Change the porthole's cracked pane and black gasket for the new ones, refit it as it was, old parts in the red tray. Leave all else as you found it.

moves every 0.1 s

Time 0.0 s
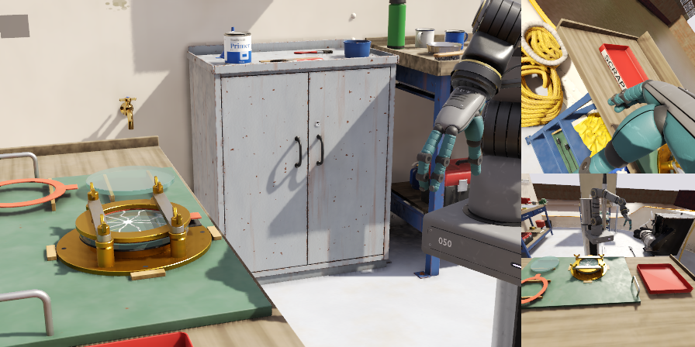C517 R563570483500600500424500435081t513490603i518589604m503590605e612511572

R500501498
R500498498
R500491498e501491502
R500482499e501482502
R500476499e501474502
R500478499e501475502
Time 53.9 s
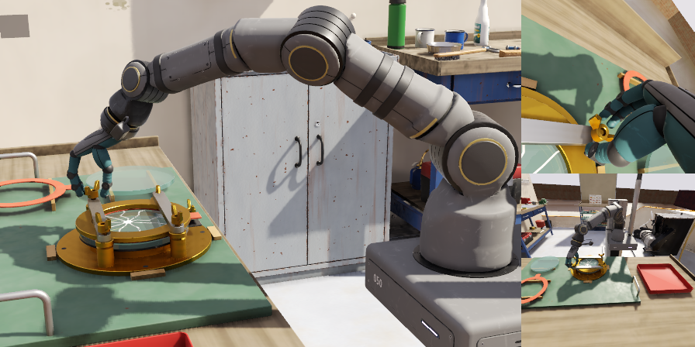C517 R429596551500600500405500532030t513518604i518561606m503561605e521531507

R501499499t500505500i500493499m500495500
Ri500494500
Rt500504500i500496500m500495500
Rt500504500i500496500m500495500
Rt500504500i500495500m500495500
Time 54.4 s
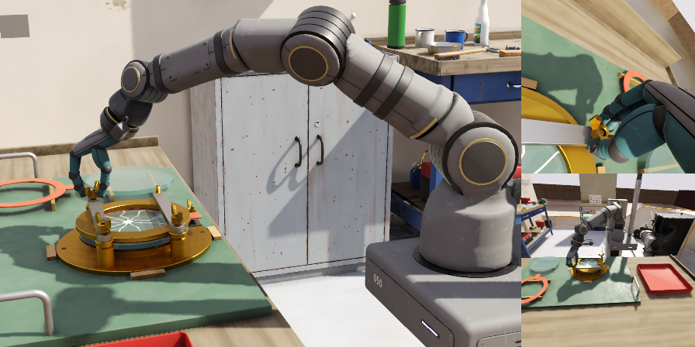C517 R429596551500600500405500532018t513524604i518553605m504554605e521531507

Rt500504500i500495500m500495500
Rt500504500i500495500m500495500
Rt499500500i500499500m500499500
Rt500506498i499496498m500499499
Rt501513496i499492497m500497498
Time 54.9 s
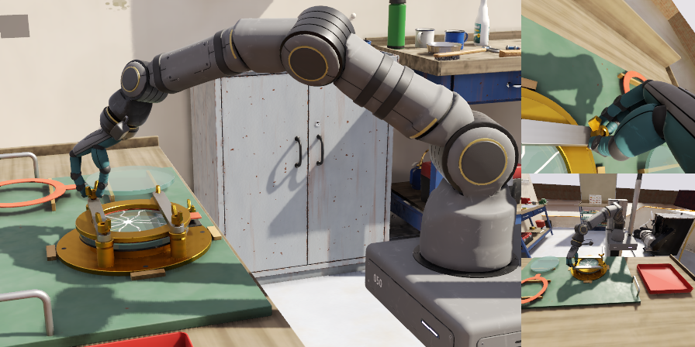C517 R429596551500600500405500532012t513526604i518549605m503551605e521531507

Rt502517494i499490496m500495497
hold
Rt501515495i499489496m500494498
hold
hold
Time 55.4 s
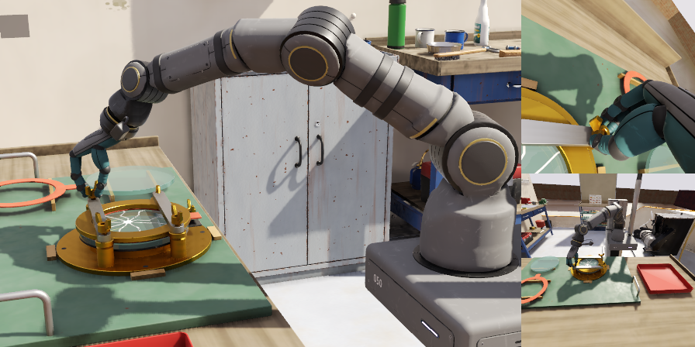C517 R429596551500600500405500532009t513528604i518549605m503550605e521531507

hold
R502499500500493500500
R502499500500486500500
R502499500500480500500
R502499500500477500500
R502498499500476501500
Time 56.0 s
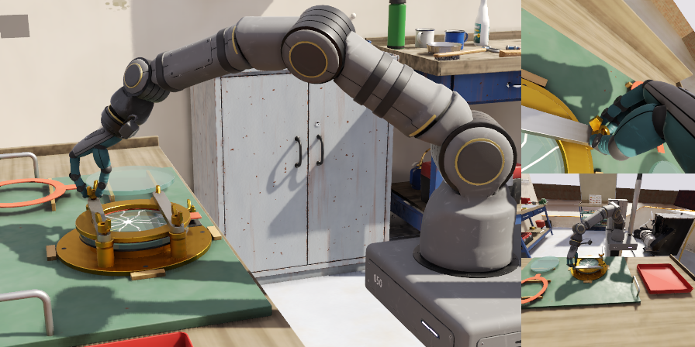C517 R429596551500600500401500515009t513527604i518549605m503550605e522531512

R502498499500475501500
R501498500500476501500
R501497500500478500500
R502490500500484500500
R504482502
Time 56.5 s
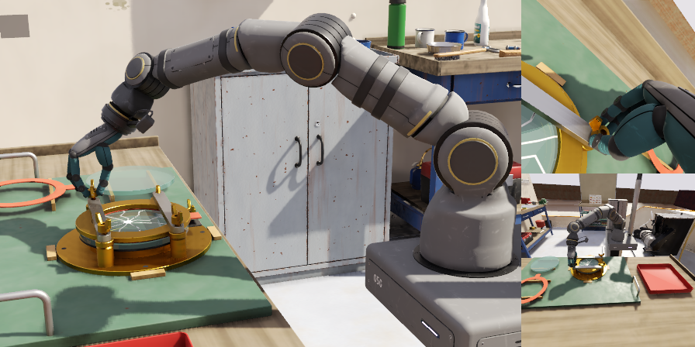C517 R429595551500600500401500484009t513527604i518549605m503550605e522534520

R511481510500500500500
R520484521500507500500t500515495e509487500
R531491534500512500500e513483501
R539496543500516501500
R544499549500518500500
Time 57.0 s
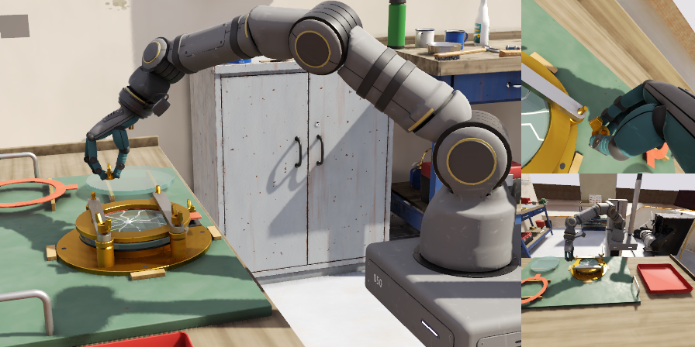C517 R436590560500600500400500491009t513527604i518548605m503550605e526528521

R546503550500518500500
R541515545500516500500
R534529537500513500500
R523540524500509500500
R513543512
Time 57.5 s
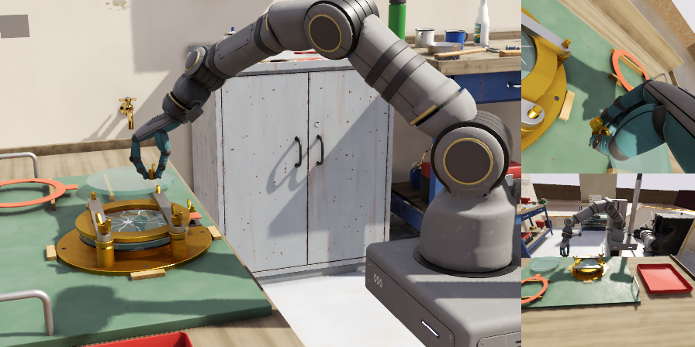C517 R451597577499600500401500512009t513527604i517548605m503550605e531525524

R506538504
R503531500
R502523499
R502517499t500511497i500493498m501495498
R501510499t500504499i500498499m500498499
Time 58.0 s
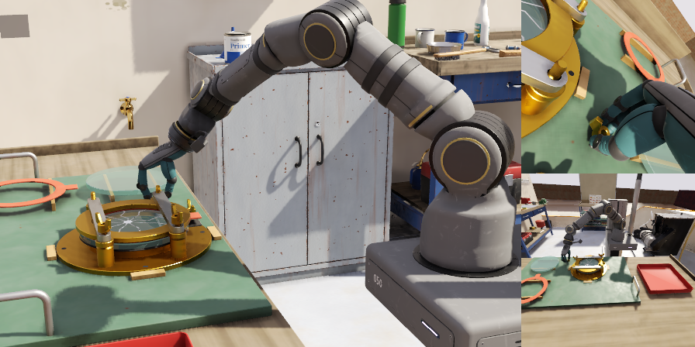C517 R452610578500600500401500514010t512527604i518548605m503550605e529528528

Rt500499500i500501500m500501500
Rt500499500
Rt500499500i500502500m500502500
Rt500498500i500502500m500503500
Rt500495500i500507500m500507500
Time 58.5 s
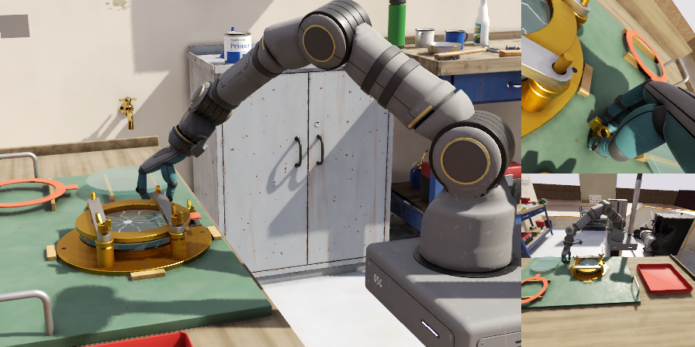C517 R452611578500600500401500514014t512525604i518551605m503552605e529529528

Rt500490500i500510500m500509500
Rt501490500i500508500
Rt501491500
Rt500498500m501501500
Rt500503500
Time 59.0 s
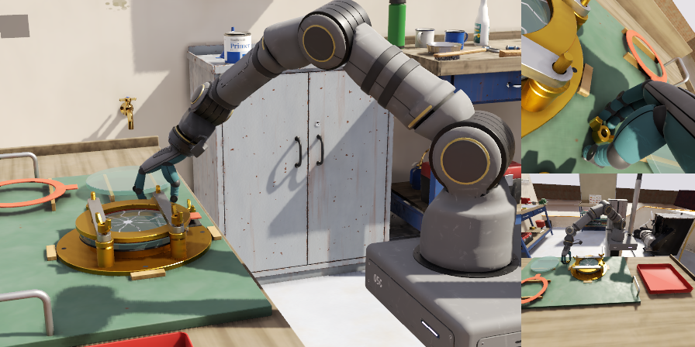C517 R452611578500600500401500514034t513514605i518560605m503561605e529529528

hold
hold
R501484499
R501468499
R501450498
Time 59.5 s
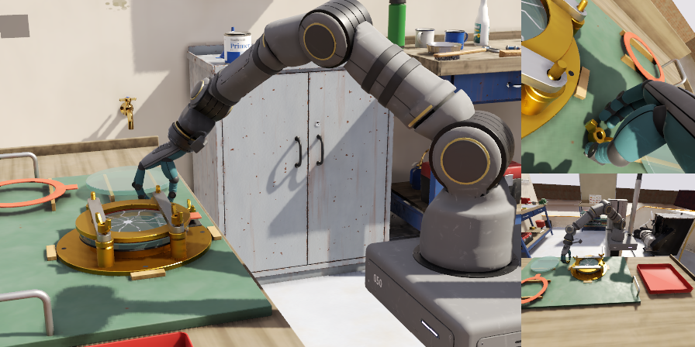C517 R452608579500600500401500514030t513518605i518560605m504561605e530527527

R501441494500499500500
R499446479500495500500
R496458462500490500500
R493474445500486500500e508484477
R492486436500483500500
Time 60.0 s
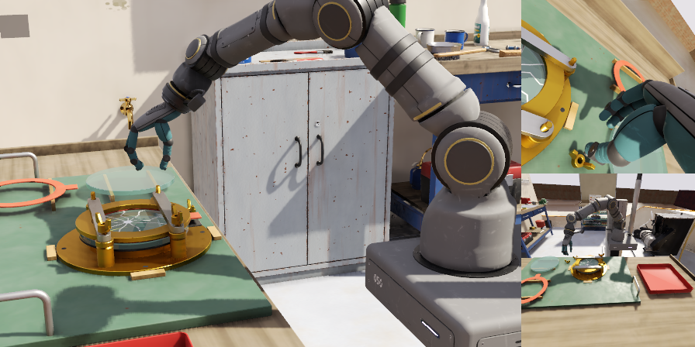C517 R451589569499600500400499506030t513518605i518560605m504561605e534520520

R491494431500482500500
R491497430500481500500
R491498429500481500500
R491497429500481500500
R491498429500482500500
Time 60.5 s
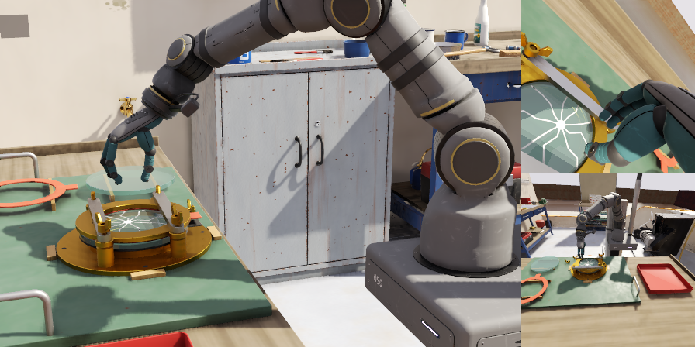C517 R446588542500600500402500480030t513518605i518560605m504561605e537515512

R491497430500482500500
R492498433500483500500
R492498438500484500500
R494498449500486500500
R496498460500489500500
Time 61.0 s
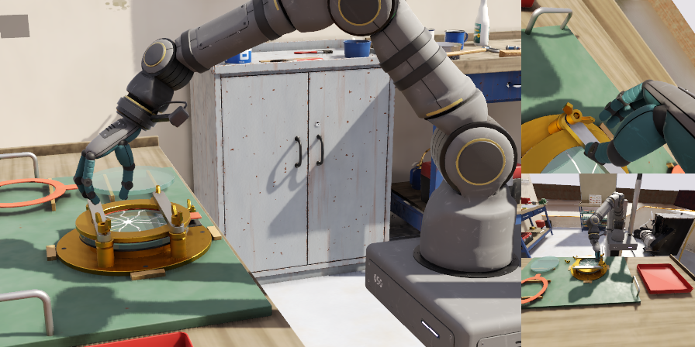C517 R442587516500600501409500458030t513518605i518560605m504561605e537515507

R498499475
hold
hold
R501499498
hold
hold
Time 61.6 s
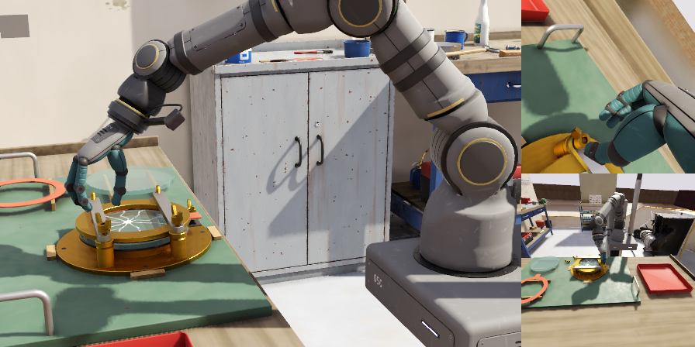C517 R441587510500600500412500453030t513518605i518560605m504561605e536515505

R502505500500493500500
R502510500500486500500
R502515500499484500500
R502517500499487500500
R502518500500492500500
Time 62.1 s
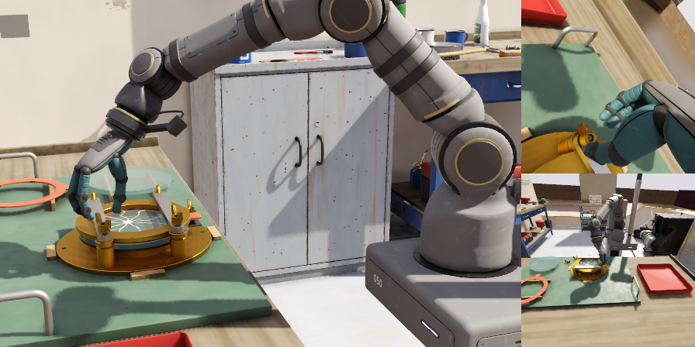C517 R442590510500600500418500442030t513518605i518560605m504561605e533518508

R502517499
R502513500
hold
hold
Rt500503500i500497500m500497500
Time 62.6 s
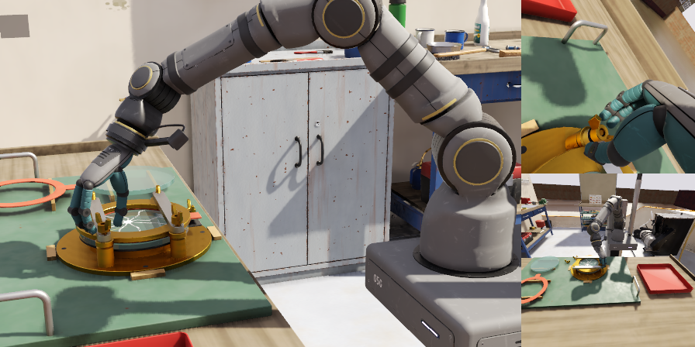C517 R442596511500600500421500438030t513518605i518560605m504561605e531519509

Rt500505500i500495500m500495500
Ri500495500m500495500
Rt500505500i500495500m500495500
Rt500504500i500495500m500495500
Rt500504500i500495500m500495500
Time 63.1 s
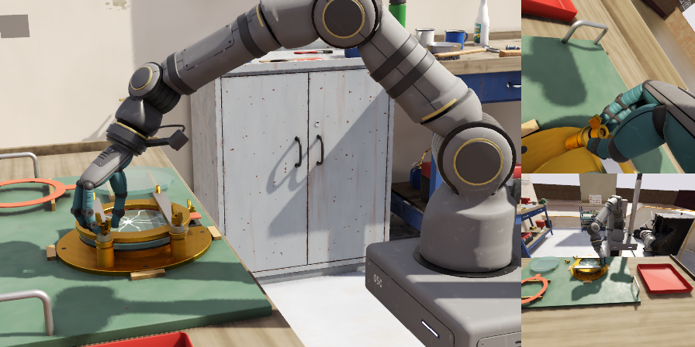C517 R442596511500600500421500438017t513524605i518553605m504554605e531519509

Rt499504500i500495500m500495500
Rt499504500i500494500m500494500
Rt500503499i500497499m500499499
Rt501509497i499494498m500497498
Rt502515495i499491496m500496497
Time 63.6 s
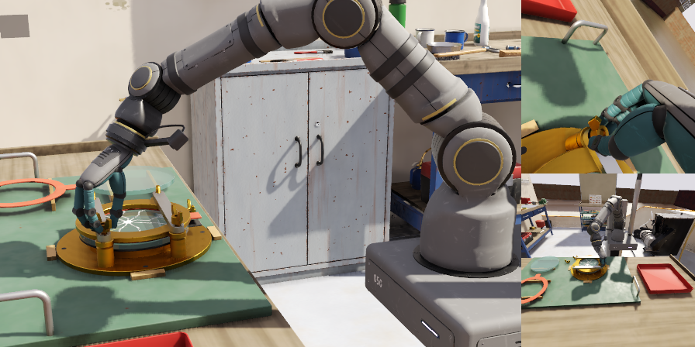C517 R442596510500600500421500438012t513526605i518550606m504551606e531519509

Rt502516494i499490496m500494497
Rt501516495i499489496m500493498
hold
Rt501513496i500491497m500494498
hold
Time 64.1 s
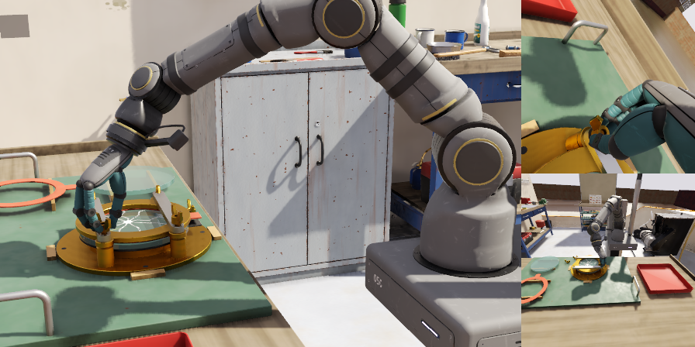C517 R442596511500600500421500438009t513528604i518549605m503550606e531519509

hold
hold
R501499499500492500500
R501499499500484500500
R501499500500478500500
R502499500500476501500
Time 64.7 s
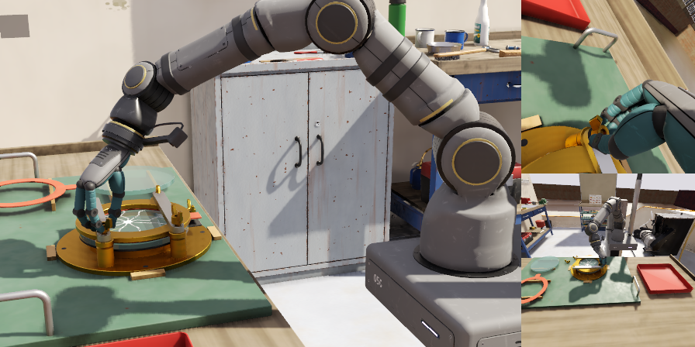C517 R442596511500600500432500426009t514528604i518549605m503550606e529521511

R502498500500475501500t500510497i499493498m501495498
R502498500500475500500
R502497499500477500500i499493497
R502495499500480500500
R502487499500486500500
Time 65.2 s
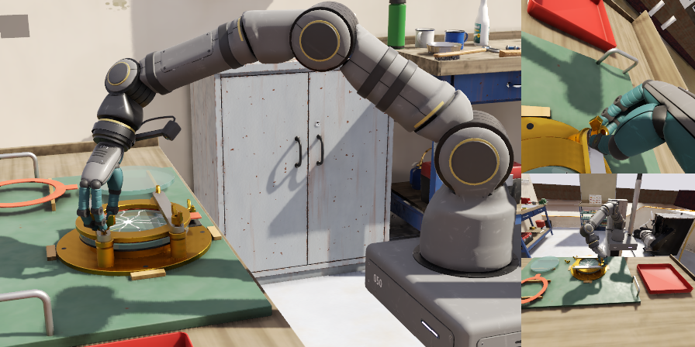C517 R442595511500600500459500409010t513527604i518549605m504550606e524528514

R502478500
R503474505500499500500e501499499
R506474513500504500500
R511482530500511500500
R516489546500517500500
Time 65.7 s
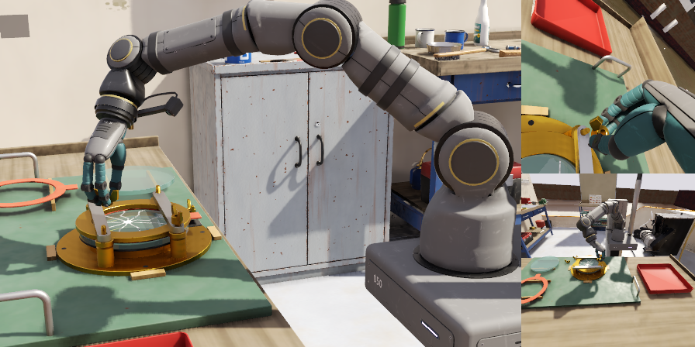C517 R443587514500600500458500409010t513527604i518549605m504550606e526527515

R520496559500521500500
R522499565500523500500
R523500567500524500500
R523500568500525500500
R523500568500525500500
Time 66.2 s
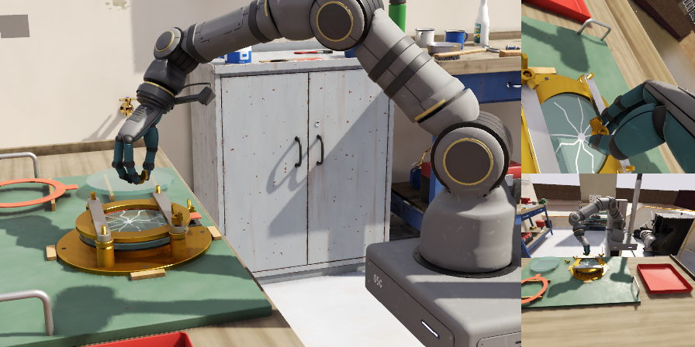C517 R451586539500600500433500426010t513527604i518549605m504550606e533522521

R523500568500525500500
R523500568501525500500
R523501568501525500500
R523502567501525500500
R522506564500524500500
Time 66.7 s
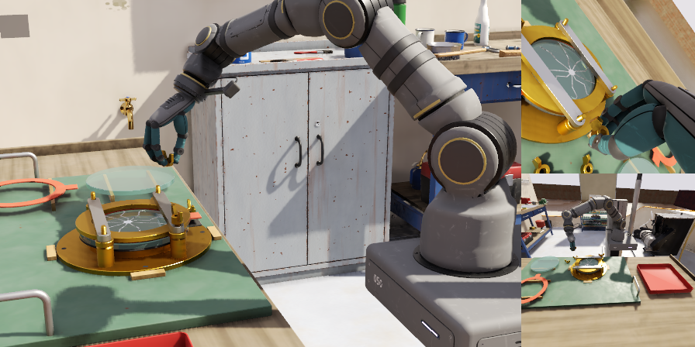C517 R461587569500600500410500456010t513527604i518549605m504550606e537521528

R518520553500519500500
R514536538500513500500
R509547522e490518514
R505550510501504500500e489518511
R503543503e490516508
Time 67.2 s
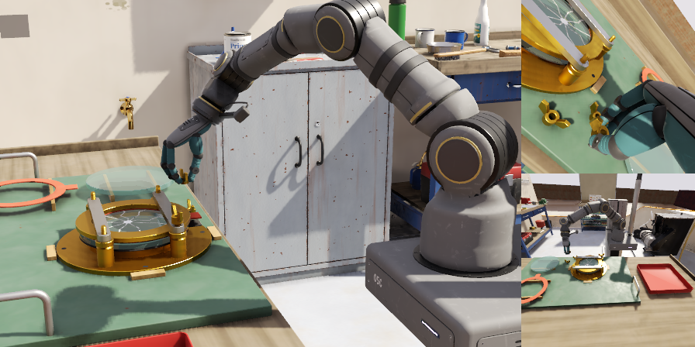C517 R465602582500600500404500470010t513527604i518549605m504550606e535527534

R502534500
R501525499
R501519499t500508498i500495499m500496498
R501511499t500503499i500498499m500499499
Rt500499500i500501500m500501500
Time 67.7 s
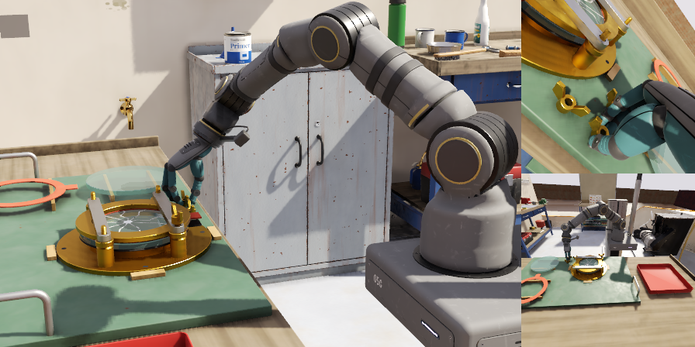C517 R465611582500600500404500471011t513526605i518549605m503551606e533530536

Rt500499500m500501500
Rt500499500i500502500m500502500
Rt500498500i500502500m500503500
Rt500494500i500506500m500507500
Rt500492500i500509500m500509500
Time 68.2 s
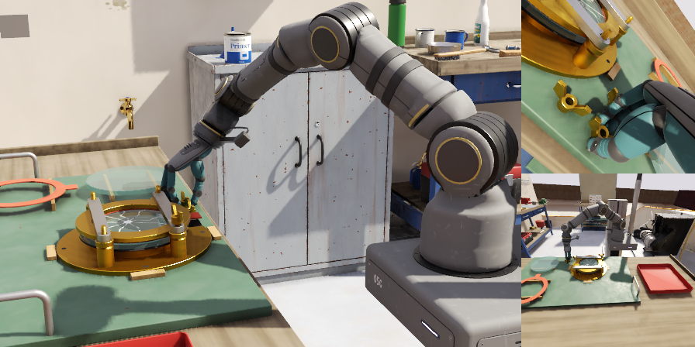C517 R465611582500600500404500471021t513522605i518554605m503556606e533531536

Rt500495500m500506500
hold
hold
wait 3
R501483499
R501466499
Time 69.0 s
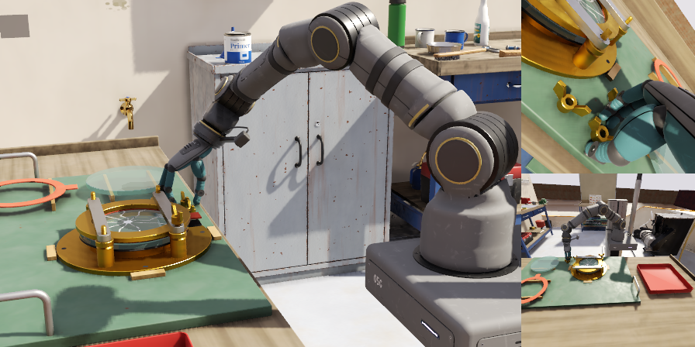C517 R465610582500600500404500471030t513518605i518560605m503560606e533530536

R502447497
R503438491500499500500
R504446474500498500500
R504461454500496500500
R505478437499494500500
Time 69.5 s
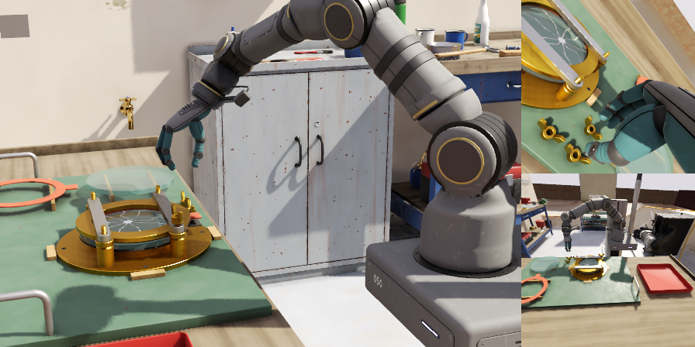C517 R465590576500600500405500469030t513518605i518560605m503560606e538521529

R506489429499493500500
R507495426500493500500
R507497424500493500500
R506497424500493500500
R506498424499493500500
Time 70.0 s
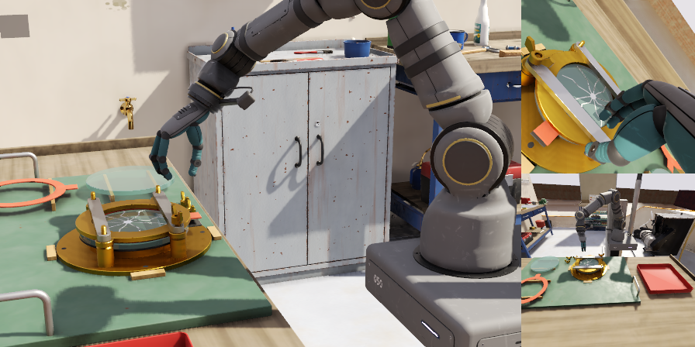C517 R467587547500600500408500461030t513518605i518560605m503560606e548510516

R506498428499494500500
R506498433500494500500
R506498444500495500500
R505498456500496500500
R503499472
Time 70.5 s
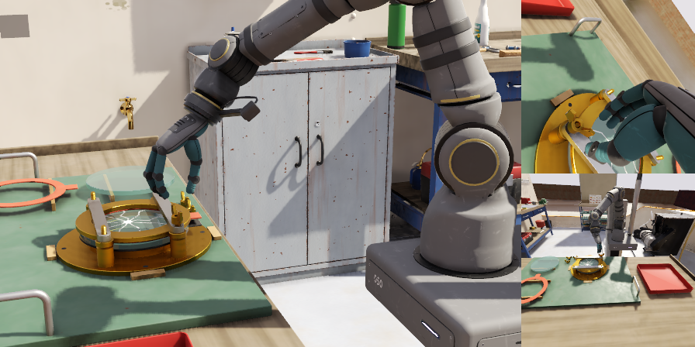C517 R468587524500600500411500454030t513518605i518560605m503560606e556506509

R502499485
hold
hold
hold
hold
R501507500500504500500
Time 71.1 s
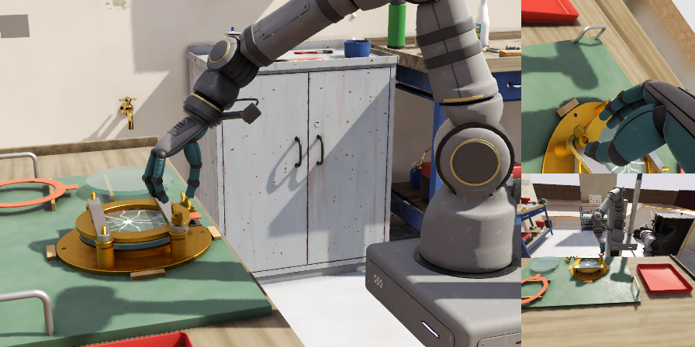C517 R468587518500600500412500453030t513518605i518560605m503560606e556505508

R501514500500507499500
R501518500500507499500
R501518499500505500500
R501516499
R501515499
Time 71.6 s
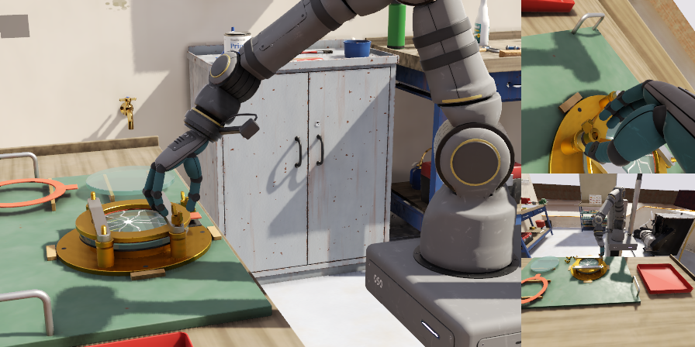C517 R468593519500600500409500460030t513518605i518560605m503560606e555506508

R502511499
hold
hold
Rt500504500i500498500m500496500
Rt500507500i500495500m500494500
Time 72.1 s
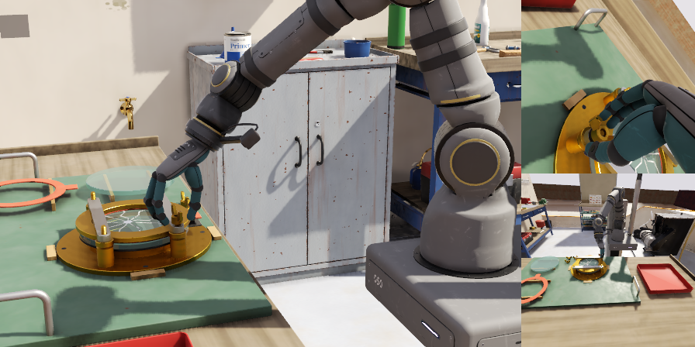C517 R468596518500600500408500460029t513519605i518560605m503560606e553506508

R501499500m500494500
Rt500505500i500495500m500494499
Rt500505500i500495500m500494499
Rt500505500i500495500m500494500
Rt500503500i500495500m500497500
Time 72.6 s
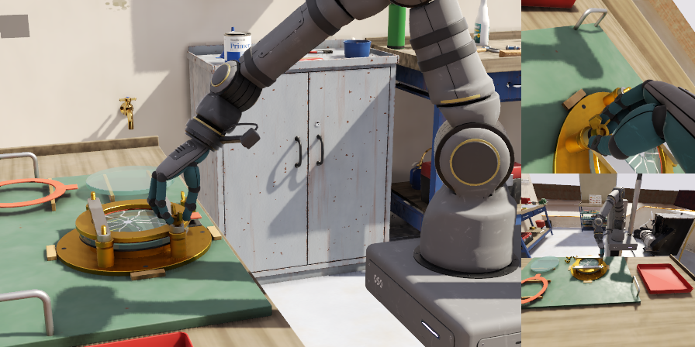C517 R468596519500600500408500460014t513526605i518553605m503552605e553506508

Rt500500499i500495500m500501500
Rt500505499i500498500m500497499
Rt501512496i499496498m500495498
Rt501515496i499494497m500494498
hold
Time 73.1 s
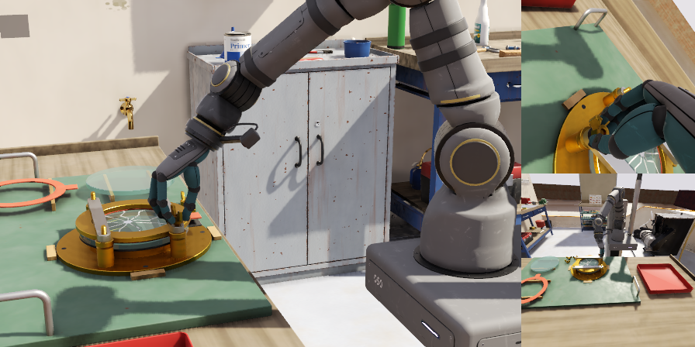C517 R468596519500600500408500460010t513528605i518550605m503551606e553506508

Ri500493498
Rt500512496m501494498
hold
hold
R501499499500492500500
